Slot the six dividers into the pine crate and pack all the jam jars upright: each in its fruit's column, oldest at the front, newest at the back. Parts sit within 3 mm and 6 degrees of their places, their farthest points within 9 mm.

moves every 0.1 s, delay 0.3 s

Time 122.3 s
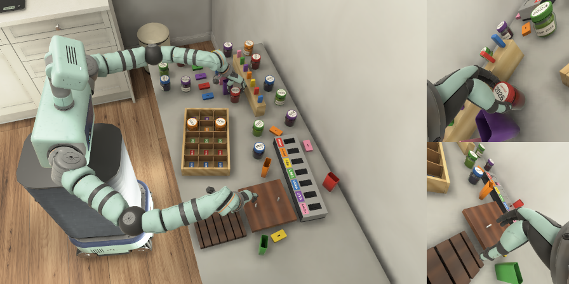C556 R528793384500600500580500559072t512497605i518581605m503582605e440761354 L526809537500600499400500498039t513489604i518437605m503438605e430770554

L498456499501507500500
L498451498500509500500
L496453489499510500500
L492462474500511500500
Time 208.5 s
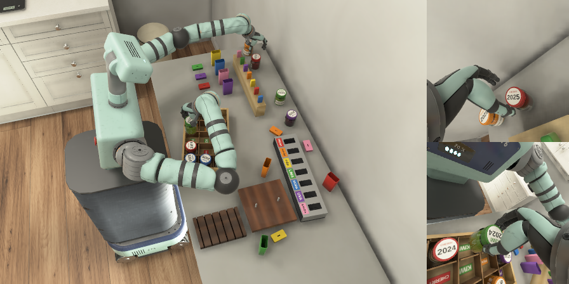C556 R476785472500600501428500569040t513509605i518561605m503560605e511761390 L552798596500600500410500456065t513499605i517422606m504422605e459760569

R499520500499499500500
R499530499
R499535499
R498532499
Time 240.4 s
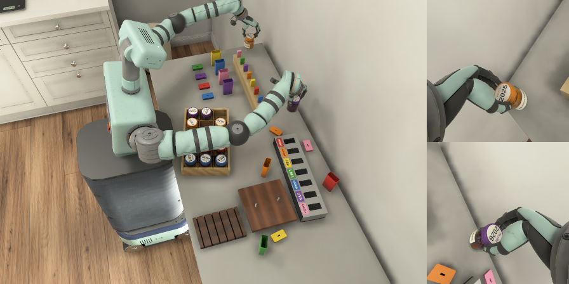C556 R584780503500600500574500567039t512510605i519563605m504561605e521751429 L545791621500600500400500498039t512489604i518437605m503439605e454758597

R445499500 L499492499
R445499501500499501500
R444499501500498501500
R444499500500498501500
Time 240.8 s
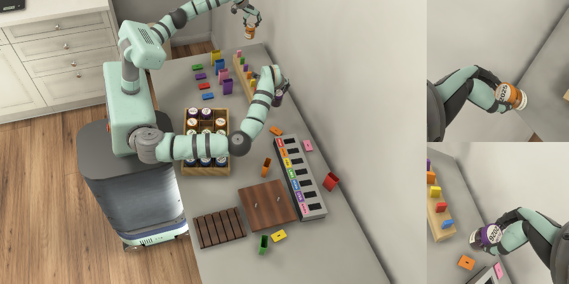C556 R562776503501600500573500569039t512510605i519563605m504561605e521749417 L545780620500600500400500498039t513489604i517437605m503439605e456754595

R445498500
R444498500500499501500t503522496m500493498
R444500500500498501500
R446503501
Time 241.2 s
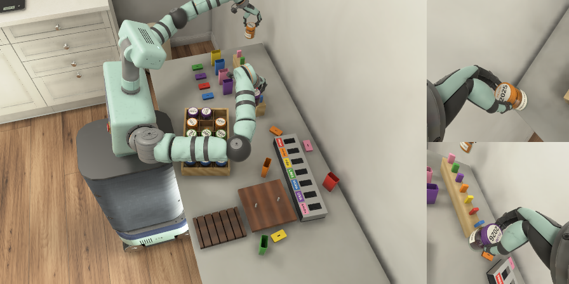C556 R538776503501600500571499570039t512510605i519563605m504561605e520745412 L545780621500600500400500498039t513489604i517437605m503439605e456754595

R450508501500499501500
R465516500500499501500
R481522499500499501500
R492515499
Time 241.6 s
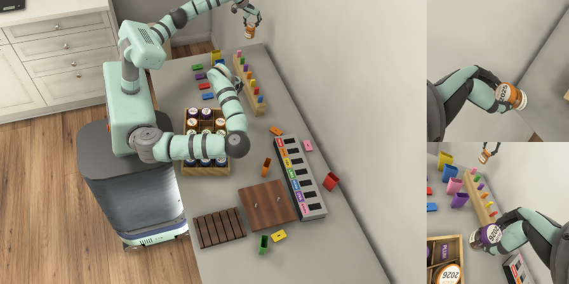C556 R515777503501600500570499571039t513510605i519563605m504561605e519739415 L545780621500600500400500498039t513489604i517437605m503439605e456754595

hold
hold
hold
hold
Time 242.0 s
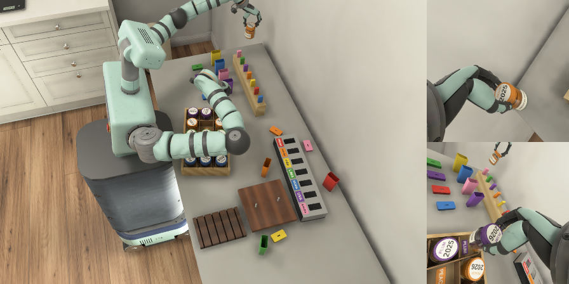C556 R508785503500600500570500572039t513510605i519563605m504561605e520742417 L545780621500600500400500498039t513489604i517437605m503439605e456754595

R499498498
hold
L498497497t500478496
hold
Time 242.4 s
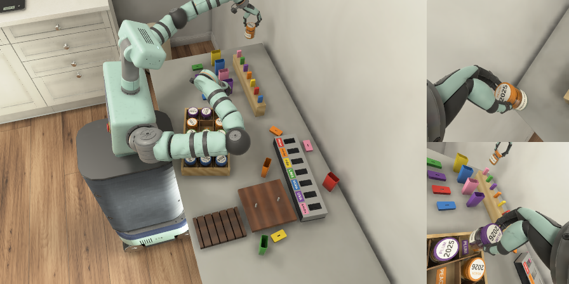C556 R508785503500600500569500572039t513510605i519563605m504561605e520742417 L545780621500600500400500498039t513489604i517437605m503439605e456754595

hold
hold
R500508499
R502520498500499501500
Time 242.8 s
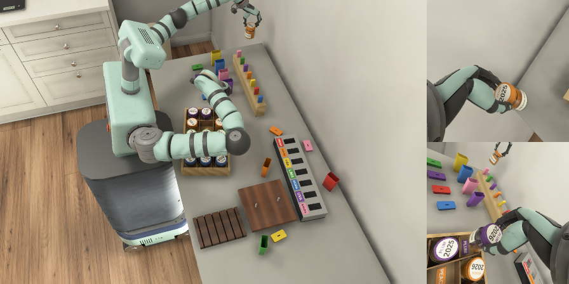C556 R508785503500600500569500572039t513510605i519563605m504561605e520742417 L545780621500600500400500498039t512489604i517437605m503439605e455754595

R501530498
R500536498
R499533499
R498526499
